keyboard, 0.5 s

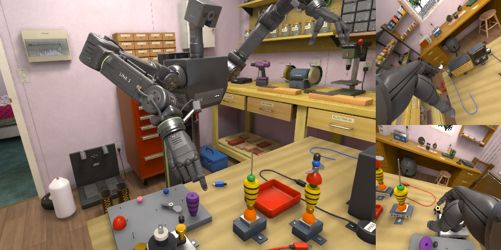R 15 270 442, 34 94 5, 15 -1 -99, 27, tips 13 12 104, 13 67 105, 6 37 62, -8 34 55, -18 33 49. L 473 -7 817, 0 100 0, -66 0 75, 81, tips 13 10 103, 18 -89 104, 3 -90 105, -11 -90 102, -24 -88 86. Base. Camera 419, -2 31 95, 100 5 0

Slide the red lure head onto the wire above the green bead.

R> a106 f29 w5 x1
